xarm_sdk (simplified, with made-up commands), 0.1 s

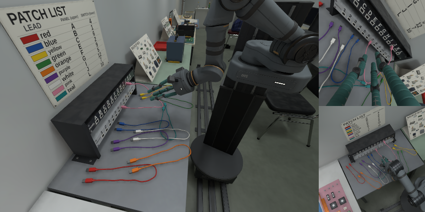R 369 -378 177, 20 -82 -54, 16 -52 84, 30. Base. Camera 843 -49 576, -66 -41 -63, -52 86 -1
arm.set_servo_cartesian([368.6, -377.7, 177.3, 122.8, 1.4, 14.4])
arm.set_gripper_position(201)
base.move(0.0, 0.0, 0.0)

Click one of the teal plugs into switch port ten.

arm.set_servo_cartesian([359.4, -375.7, 169.3, 122.1, 1.6, 5.4])
